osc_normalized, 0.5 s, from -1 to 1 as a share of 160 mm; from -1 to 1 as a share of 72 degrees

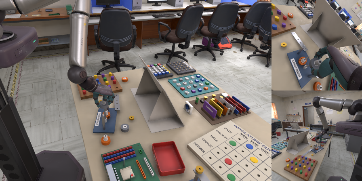R 459 25 138, 0 0 -100, 84 55 0, 37, tips 15 18 124, 24 70 125, 7 70 125, -10 42 56, -22 42 51. Camera 604 -728 749, 1 82 -57, 100 1 4

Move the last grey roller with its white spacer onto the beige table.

[0.249, 0.203, 0.062, 0.002, -0.005, 0.100, 0.55, 0.000, 0.000, 0.000, 0.000, 0.000, 0.000, 0.000, 0.000, 0.000, 0.000, 0.000, 0.000, 0.000, 0.000, 0.000]
